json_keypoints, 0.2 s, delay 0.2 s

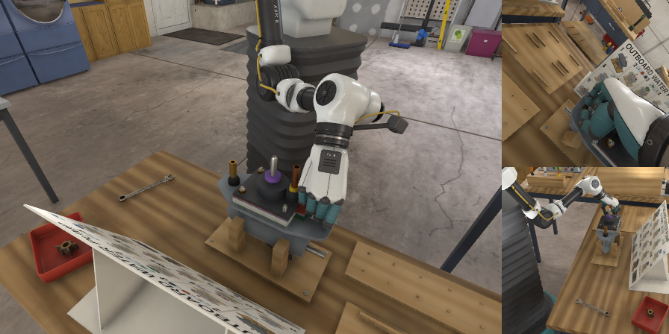R 532 -339 169, 0 0 -100, 72 -69 0, 2, tips 17 34 106, 18 59 107, 7 45 64, -10 42 57, -22 41 52. Base. Camera 781 -631 562, -70 38 -61, 47 88 1
{"arm": {"points": [532.2, -338.3, 288.9, 524.0, -330.9, 168.9, 540.2, -346.3, 168.9], "thumb": [17.5, 34.3, 105.9], "index": [18.3, 58.6, 107.4], "middle": [6.6, 44.7, 64.3], "ring": [-10.0, 42.4, 57.3], "little": [-21.8, 41.4, 52.1]}, "base": [0.0, 0.0, 0.000]}

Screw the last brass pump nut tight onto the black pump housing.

{"arm": {"points": [532.2, -338.0, 297.0, 524.6, -331.3, 177.0, 539.4, -345.4, 177.0], "thumb": [17.6, 37.3, 104.8], "index": [18.5, 55.5, 106.0], "middle": [6.5, 44.7, 64.2], "ring": [-10.1, 42.7, 57.2], "little": [-21.2, 41.0, 52.3]}, "base": [-0.1, 0.0, 0.000]}
